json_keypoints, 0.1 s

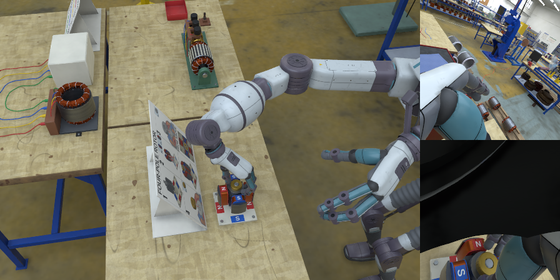R 798 29 155, -1 -1 -100, -82 58 0, 44, tips 21 26 153, 34 90 154, 9 91 154. L 668 323 577, 81 -27 -52, -30 -95 3, 119, tips 21 14 152, 30 -130 154, 6 -130 154. Base. Camera 963 770 1267, -6 -65 -76, -100 10 0
{"right": {"points": [799.6, 30.0, 274.8, 824.4, 10.1, 154.8, 772.1, 47.2, 154.9], "thumb": [21.0, 26.0, 152.9], "index": [33.6, 90.3, 154.5], "middle": [8.9, 90.6, 154.0]}, "left": {"points": [570.6, 356.2, 639.0, 646.8, 257.1, 578.9, 688.7, 389.6, 574.4], "thumb": [21.4, 13.5, 151.9], "index": [29.9, -129.6, 153.6], "middle": [5.8, -130.1, 154.5]}, "base": [0.0, 0.0, 0.000]}

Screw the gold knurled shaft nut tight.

{"right": {"points": [799.8, 30.6, 274.7, 822.1, 12.0, 154.7, 774.6, 45.8, 154.8], "thumb": [21.0, 30.0, 152.9], "index": [33.6, 86.4, 154.4], "middle": [8.9, 86.6, 154.0]}, "left": {"points": [570.8, 356.7, 638.8, 646.9, 257.6, 578.7, 688.9, 390.0, 574.1], "thumb": [21.3, 13.5, 151.9]}, "base": [-0.1, 0.2, 0.000]}
